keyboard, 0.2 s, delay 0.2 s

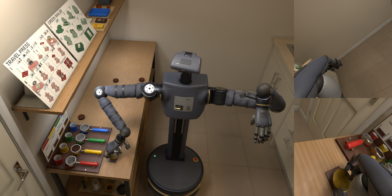R -246 1420 995, 0 100 1, -92 0 -39, 30, tips 16 16 108, 16 77 109, 6 44 69, -10 41 61, -21 40 55. L 543 956 815, 0 100 0, 12 0 99, 96, tips 15 12 123, 21 -106 124, 4 -106 125, -13 -107 122, -28 -104 102. Base. Camera 1440, -1 66 75, 100 1 0

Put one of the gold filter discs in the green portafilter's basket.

R> a9 r29 w5 x15
